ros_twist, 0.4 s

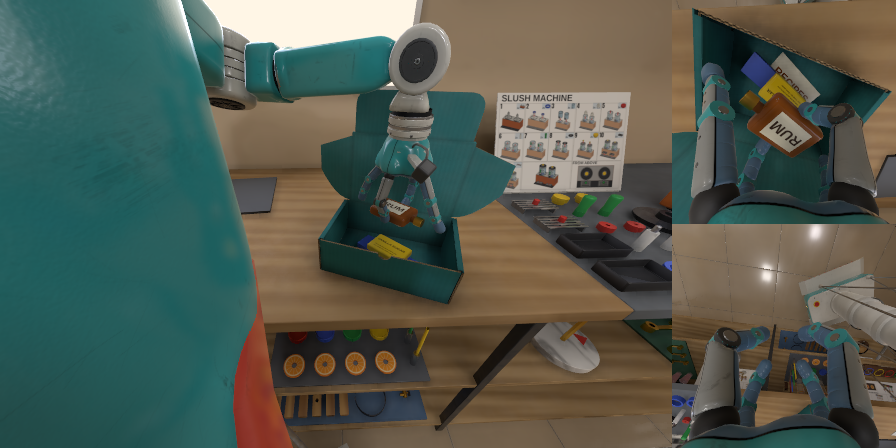R 361 -253 985, 0 0 -100, -42 91 0, 46, tips 0 -29 123, 29 0 123, 0 30 123, -30 0 123. L 384 316 925, 0 -1 -100, -97 -25 0, 46, tips 0 30 123, 81 0 120, 0 -30 123, -75 0 122. Base. Head 60 35. Camera 120 76 1136, 41 70 -58, 86 -51 0

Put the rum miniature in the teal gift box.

right_twist: {linear: {x: 0.000, y: 0.000, z: 0.000}, angular: {x: 0.00, y: 0.00, z: 0.00}}
right_gripper: {position: 0.046}
right_thumb: {thumb_x: 0.000, thumb_y: 0.000, thumb_z: 0.000}
right_index: {index_x: 0.000, index_y: 0.000, index_z: 0.000}
right_middle: {middle_x: 0.000, middle_y: 0.000, middle_z: 0.000}
right_ring: {ring_x: 0.000, ring_y: 0.000, ring_z: 0.000}
left_twist: {linear: {x: 0.002, y: 0.002, z: -0.065}, angular: {x: 0.00, y: 0.00, z: 0.00}}
left_gripper: {position: 0.032}
left_thumb: {thumb_x: 0.000, thumb_y: 0.000, thumb_z: 0.000}
left_index: {index_x: 0.000, index_y: 0.000, index_z: 0.000}
left_middle: {middle_x: 0.000, middle_y: 0.000, middle_z: 0.000}
left_ring: {ring_x: 0.000, ring_y: 0.000, ring_z: 0.000}
cmd_vel: {linear: {x: 0.000, y: 0.000}, angular: {z: 0.000}}
head: {pan: 0.00, tilt: 0.00}
